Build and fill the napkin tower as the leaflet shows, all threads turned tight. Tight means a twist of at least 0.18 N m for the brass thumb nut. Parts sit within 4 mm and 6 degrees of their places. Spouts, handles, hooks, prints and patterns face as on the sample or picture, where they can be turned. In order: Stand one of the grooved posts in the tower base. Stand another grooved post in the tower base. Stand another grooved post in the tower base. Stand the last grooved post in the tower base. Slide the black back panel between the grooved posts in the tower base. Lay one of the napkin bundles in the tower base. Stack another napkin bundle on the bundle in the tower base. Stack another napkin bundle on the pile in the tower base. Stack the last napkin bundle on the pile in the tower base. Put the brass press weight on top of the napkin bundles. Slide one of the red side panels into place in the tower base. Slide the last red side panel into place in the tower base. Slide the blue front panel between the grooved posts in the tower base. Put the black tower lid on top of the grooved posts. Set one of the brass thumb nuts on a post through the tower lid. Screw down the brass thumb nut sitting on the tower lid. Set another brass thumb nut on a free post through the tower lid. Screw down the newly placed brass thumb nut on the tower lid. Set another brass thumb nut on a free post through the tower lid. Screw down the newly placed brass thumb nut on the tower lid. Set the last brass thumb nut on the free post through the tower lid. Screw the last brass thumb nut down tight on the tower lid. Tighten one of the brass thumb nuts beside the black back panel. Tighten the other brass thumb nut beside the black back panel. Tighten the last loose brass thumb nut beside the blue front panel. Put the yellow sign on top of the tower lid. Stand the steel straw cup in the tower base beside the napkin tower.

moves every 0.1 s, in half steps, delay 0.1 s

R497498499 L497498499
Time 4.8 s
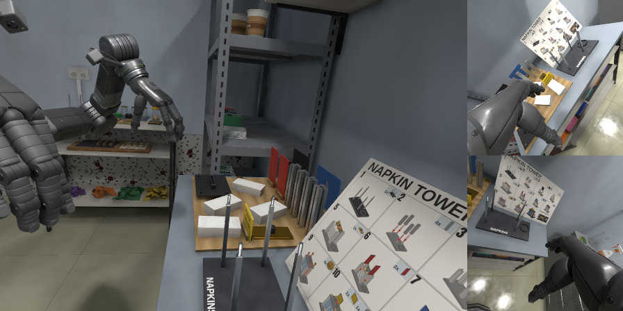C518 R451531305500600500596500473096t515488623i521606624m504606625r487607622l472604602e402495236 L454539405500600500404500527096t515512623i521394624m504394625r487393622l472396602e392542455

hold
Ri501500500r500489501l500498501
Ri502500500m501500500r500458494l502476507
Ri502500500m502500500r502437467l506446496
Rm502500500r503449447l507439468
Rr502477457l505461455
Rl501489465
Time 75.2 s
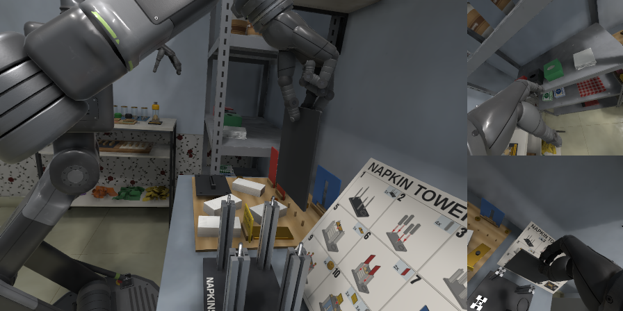C518 R529512347507600495599493513000t515540625i524554625m506555625r490543556l478542551e451510311 L420500569500600500411500454096t515512623i521394624m504394625r487393622l472396602e337499561

R500534496498500501500
R503518505
Rt503513496m500495498
hold
R503498501
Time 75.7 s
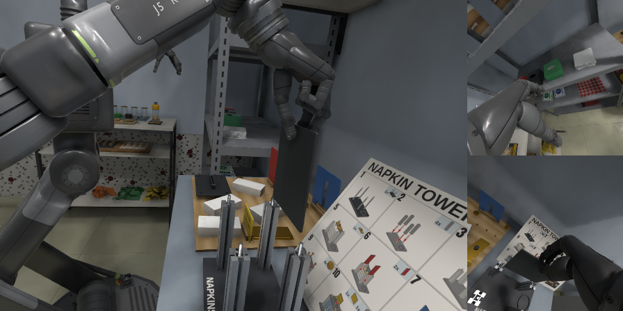C518 R528518345507600494599494513000t515541625i525554625m506555626r490543556l478542551e446513310 L420500569500600500411500453096t515512623i521394624m504394625r487393622l472396602e337499561

hold
hold
hold
hold
hold
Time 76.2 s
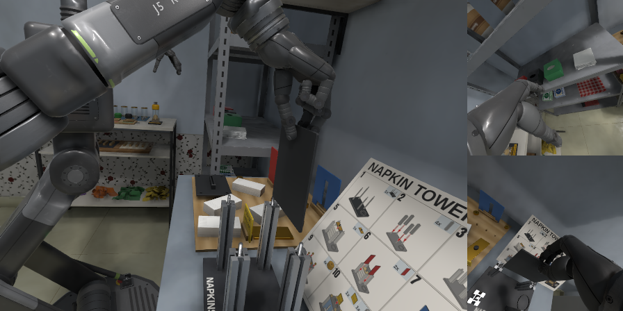C518 R529517345507600494599494513000t515541625i525554625m506555626r490543556l478542551e446513310 L420500569500600500411500454096t515512623i521394624m504394625r487393622l472396602e337499561

hold
R503500505
hold
hold
hold
R504506503496504500500
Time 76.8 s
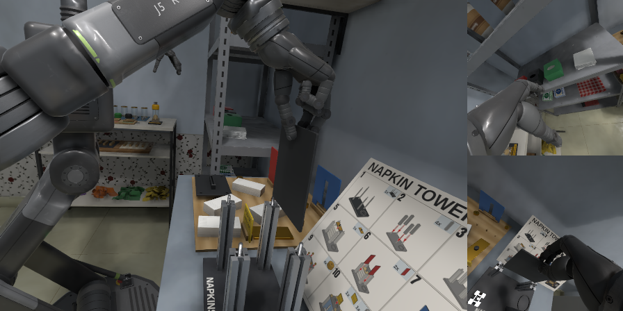C518 R529518346507600495599494513000t515541625i525554625m506555626r490543556l478542551e446513310 L420500569500600500411500454096t515512623i521394624m504394625r487393622l472396602e337499561

R504512503494508501500
R502516504494506501500
R502520504
R502520504
R501516502
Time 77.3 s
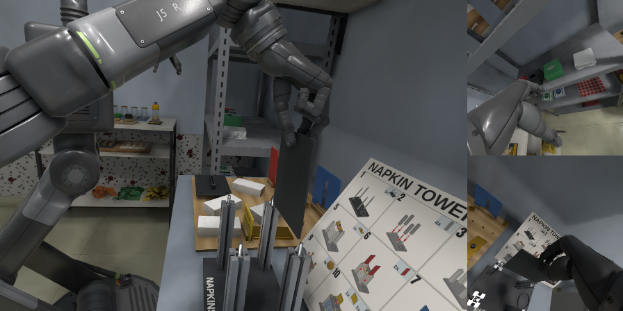C518 R529522346506599491599495510000t515541625i525554625m506555626r490543556l478542551e445513310 L420500569500600500411500453096t515512623i521394624m504394625r487393622l472396602e337499561

R502510504
R504508503503502501500
R503508496507502501500
R504510489510500502500
R503512487509500500500
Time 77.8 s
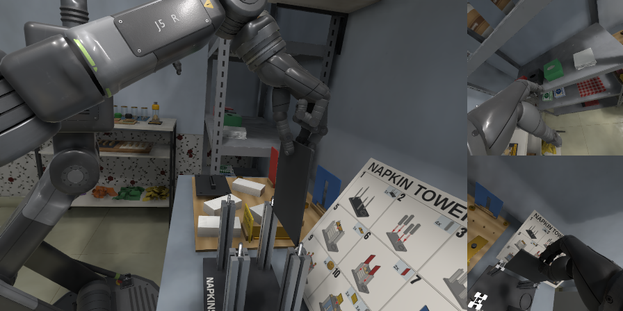C518 R529525346506600494599495509000t515541625i525554625m506555626r490543556l478542551e443514310 L420500569500600500411500453096t515512623i521394624m504394625r487393622l472396602e337499561

R504512489507500501500e488514499
Re499512503
R503502501
hold
hold
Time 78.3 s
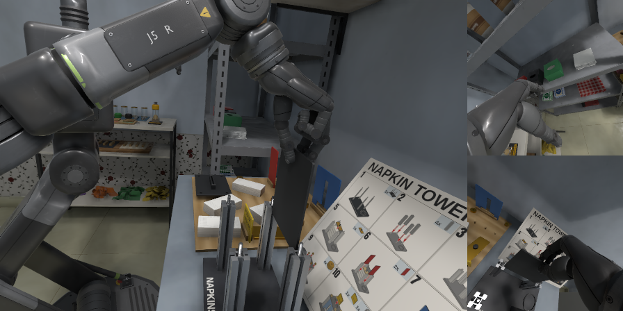C518 R529527344505600498600495508000t515541625i525554625m506555626r490543556l478542551e442516310 L420500569500600500411500454096t515512623i521394624m504394625r487393622l472396602e337499561

hold
R501518502
R503540501
R503558501
R501568502
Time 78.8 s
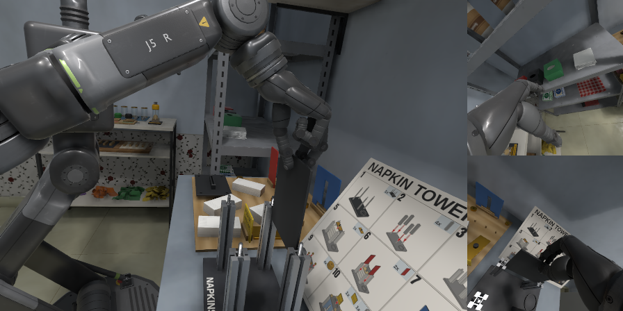C518 R529532344505600498600495508000t515541625i525554625m506555626r490543556l478542551e439517309 L420500569500600500411500454096t515512623i521394624m504394625r487393622l472396602e337499561

R501572502e475516499
R501576502e476520501
R503572501
R501570502
R501558502
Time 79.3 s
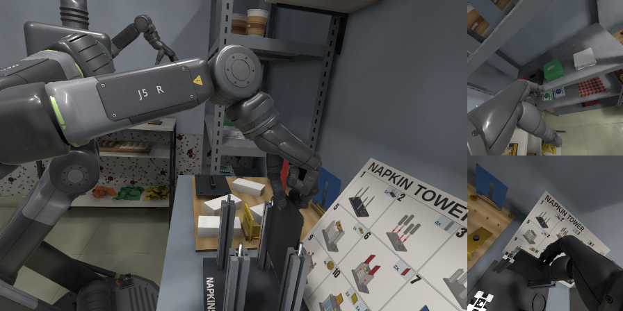C518 R529551344505600498600495508000t515541625i525554625m506555626r490543556l478542551e433520309 L420500569500600500411500454096t515512623i521394624m504394625r487393622l472396602e337499561

R501544502
R501528502
R501518502
R501508502
hold
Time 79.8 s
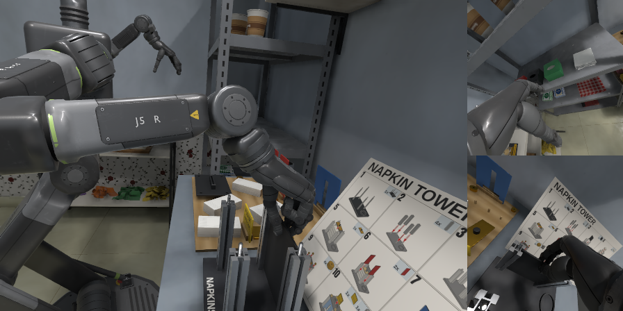C518 R529560344505600498600495508000t515541625i525554625m506555626r490543556l478542551e432520309 L420500569500600500411500454096t515512623i521394624m504394625r487393622l472396602e337499561

R502500504
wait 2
R501498502t501507498i499496499m500497499
Rt501500500i500500501m500499500e499510503
R501496502t500499500i500501500m500501500
R502494504t500499500i500502500m500502500
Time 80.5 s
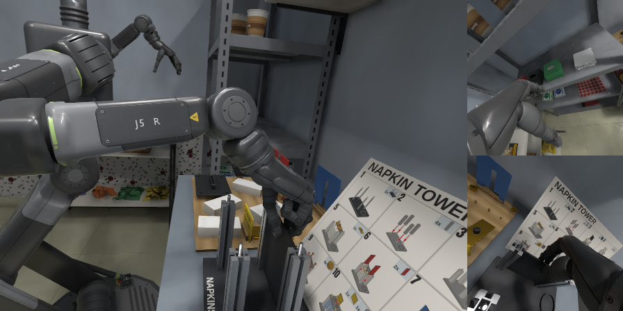C518 R529561344505600498600495509001t515539625i525555626m506556626r490543556l478542551e432521309 L420500569500600500411500454096t515512623i521394624m504394625r487393622l472396602e337499561

R501484502t500498500i500504500m500503500
R503472501t500498500i500503500m500503500
R503466501t500493499i500505499m500505499r500498504l500499503
R503468501i499504499m500503499r500499503
R501480502t500496500i499503500r500498507l501498506
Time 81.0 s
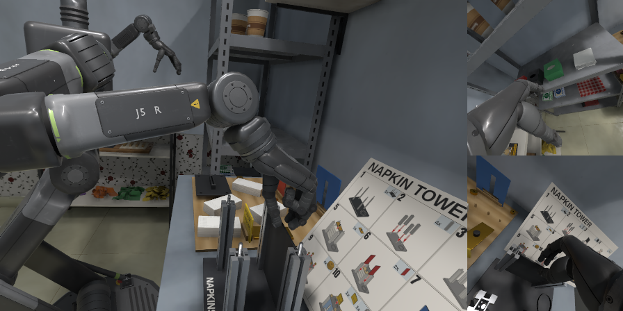C518 R529555344506600498599495509010t515535625i525559625m506561625r490542558l478541552e433520309 L420500569500600500411500453096t515512623i521394624m504394625r487393622l472396602e337499561

Rt500499500r500500504
Rr500500504l500500503
Rr500500502l500500502
Rr500500502
Rt500499500i500502500
Rt500489502i500513502m499494496
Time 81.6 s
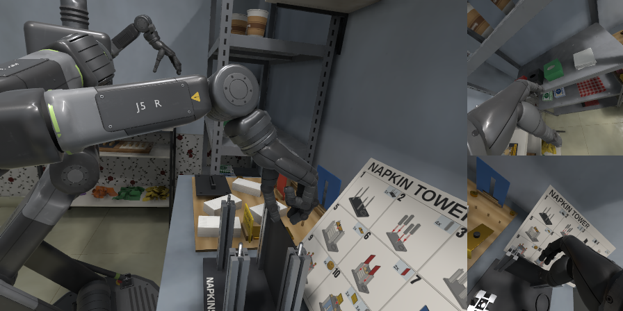C518 R529553344505600498600495509014t515532624i524562626m506561625r490541564l478539558e433520309 L420500569500600500411500453096t515512623i521394624m504394625r487393622l472396602e337499561

Rt500474502i497528502m499482476
Rt500464500i494536499m500482460r500499501l501500501
Rt500468497i494530496m501490461
Rt500479496i494517496m501500475
Rm500501488r500499501
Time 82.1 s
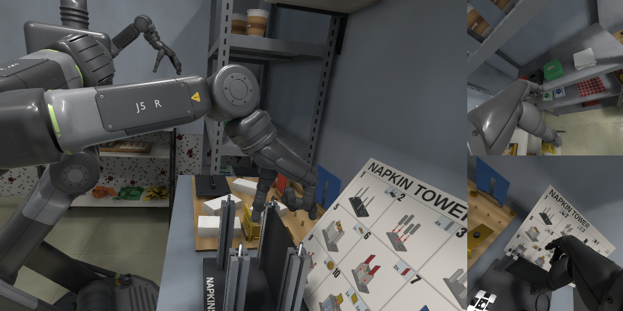C518 R529553344505600498600495508066t515492624i517604624m506543579r490541565l479539559e433520309 L420500569500600500411500453096t515512623i521394624m504394625r487393622l472396602e337499561

hold
Rm500500498
hold
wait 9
R503482505500504500500t500510501i500495501
R504466513499512498500t500516501i500490501
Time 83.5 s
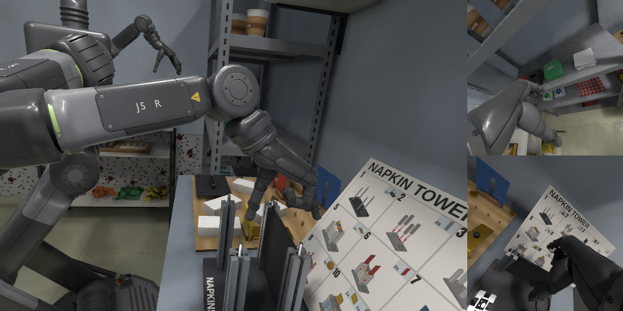C518 R529552344505600498600495507068t515490623i515603625m506543574r490540566l479539559e433520309 L420500569500600500411500454096t515512623i521394624m504394625r487393622l472396602e337499561

R506464539499522498500t500516501i500488501e535490503
R510476569499528498500t500506500i500491499
R512496592499532498500t500505500i500499500
R513514603498534496500t500515500i500489501m500500498r500501498l500500499
R512524606498534496500t500503500i500498500m500501500r500501500l500499500
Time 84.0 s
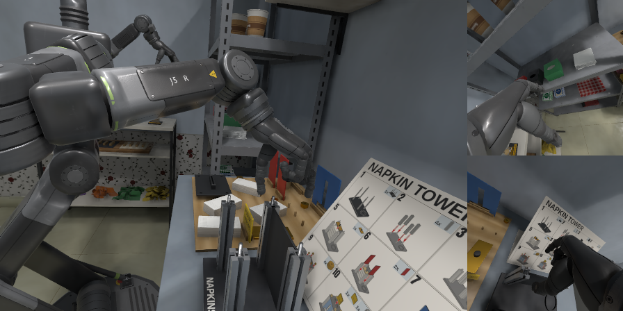C518 R531549361507600495598492483043t515508624i515589626m506543574r490540566l479539559e449511311 L420500569500600500411500453096t515512623i521394624m504394625r487393622l472396602e337499561

R512526606501534497500t500509500i500490500m500500499r500500499l500500499
R515526606501534497500t500493500i500503499m500500501r500500501l500500501
R512526606501534497500
R513526607501534497500
R513526607501534497500
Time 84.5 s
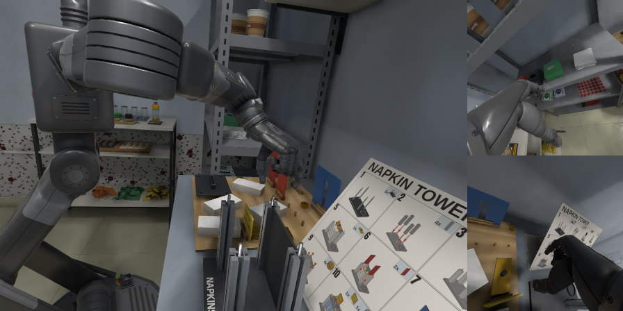C518 R534556388508599493589490455043t515507624i515587625m506543574r490541566l479539560e481493330 L420500569500600500411500454096t515512623i521394624m504394625r487393622l472396602e337499561

R515528606501534497500
R512534601500534496500
R510548593500536496500
R509564581501534497500
R507578555501532497500e535538601
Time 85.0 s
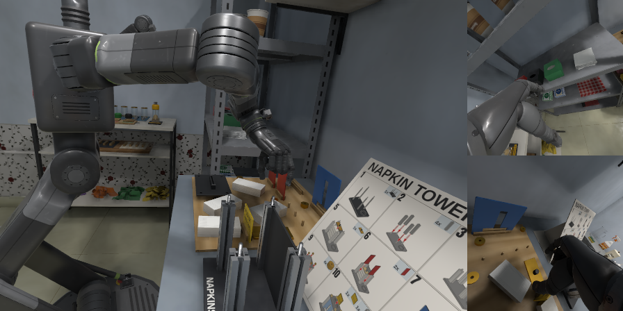C518 R537567413508599490570487430044t515506624i515588625m506543574r490541566l479539560e502494364 L420500570500600500411500453096t515512623i521394624m504394625r487393622l472396602e337499561

R503582534501526497500
R503570514501518497500
R499550503
R501522497
R499506498500500500500
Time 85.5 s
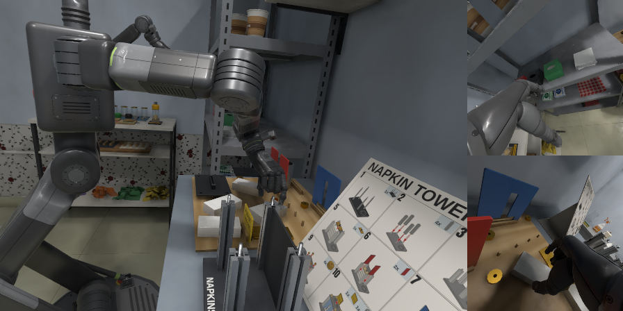C518 R537582418508599489560486421044t515506624i515588625m506543574r490541566l479539560e504502375 L420500570500600500411500454096t515512623i521394624m504394625r487393622l472396602e337499561

hold
hold
R501498497
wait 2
R499498494
hold
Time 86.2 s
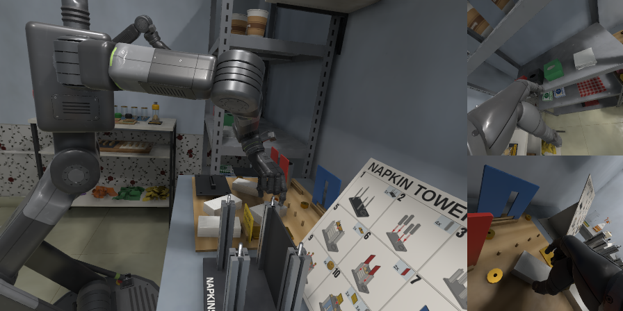C518 R537583418508599489560486421044t515506624i515588625m506543574r490541566l479539560e504502375 L420500570500600500411500453096t515512623i521394624m504394625r487393622l472396602e337499561

hold
hold
R498512496
R498526496502502499500
R498536496
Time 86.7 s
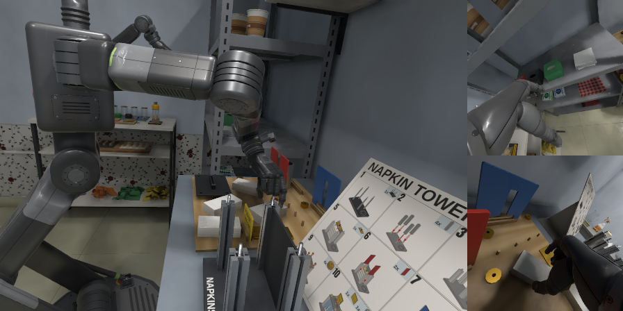C518 R537585417508599489559486421044t515506624i515588625m506543574r490541566l479539560e504504375 L420500570500600500411500453096t515512623i521394624m504394625r487393622l472396602e337499561

R499538498t500503500i500497500
R499532498t500505500i500495500e501512511
R499522498t500505500i500495500
R499510498t500504500i500495500
Rt500504500i500495500
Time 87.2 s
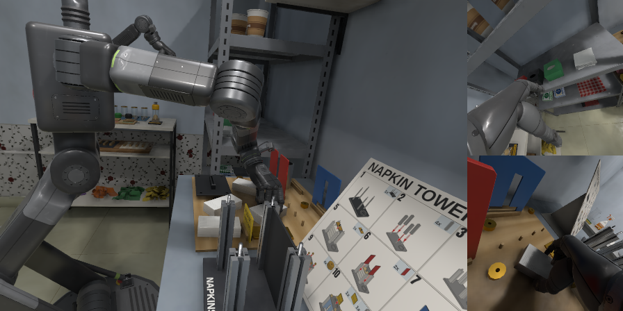C518 R537592417508599489559486420036t515511624i515582625m506543574r490541566l479539560e505507377 L420500570500600500411500453096t515512623i521394624m504394625r487393622l472396602e337499561

Ri500495500
Rt500503500i500499500
Ri500497500l500500499
Rt501507499i501493499m500500497r500500497l500500498
Rt501509499i501490499l501500497
Rm500500497r500500497
Rt500510499i500489499m500500497r500500497l501501497
R501490497t500511499m500500497r500500497
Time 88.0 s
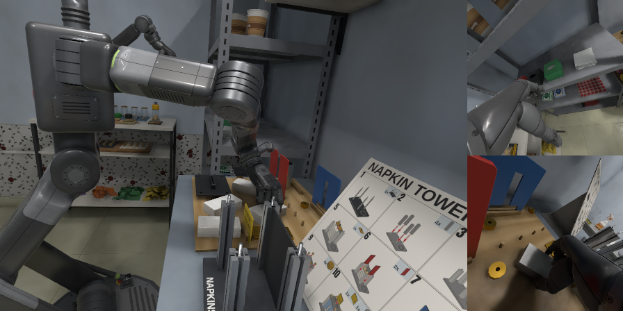C518 R537592417508599489559486420032t515514624i516578625m506544571r490540563l479539557e505507377 L420500570500600500411500454096t515512623i521394624m504394625r487393622l472396602e337499561

R501472497m500500497r500500497l500500498
R501448497500496500500t501511499m500500497r500500497l500500498
R500426496500488500500
R498408487500482500500m500500497r500501497l500501498e491444455
R497394475500476500500e484434436
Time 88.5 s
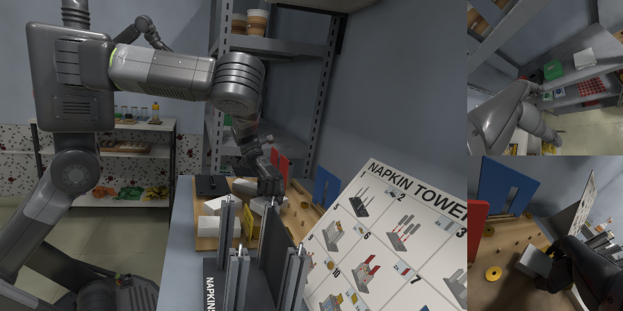C518 R537580417509599490563486424031t515514624i515577625m506544566r490540559l479540553e504499371 L420500570500600500411500454096t515512623i521394624m504394625r487393622l472396602e337499561

R494390461500472500500e472438416
R491394446500468500500t500511499m500501498r499501499l500501499e458448398
R492402430500466500500
R488420417498464501500
R484432405500464500500r500501499l500501499
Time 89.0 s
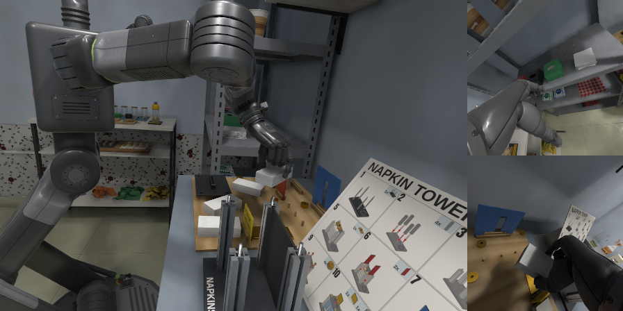C518 R535554404512599492581486443031t515514624i515577625m506545563r490542557l478541552e492488344 L420500570500600500411500454096t515512623i521394624m504394625r487393622l472396602e337499561

R480444396500466500500
R477458391500466500500
R474468388500466500500
R469476388498468501500
R465480388498468501500
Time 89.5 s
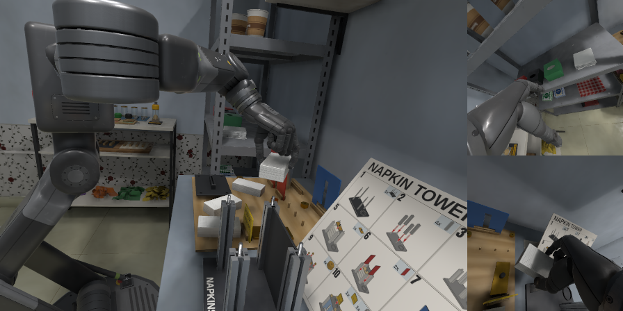C518 R529542377514599497595486471031t515514624i515577625m506545563r490543556l478542551e458505314 L420500569500600500411500454096t515512623i521394624m504394625r487393622l472396602e337499561

R461480390498468501500e356600466
R459478391500468500500e363592485
R459490395500468500500e377576500
R461508403498466501500e393558509
R471526427498470501500e419542511
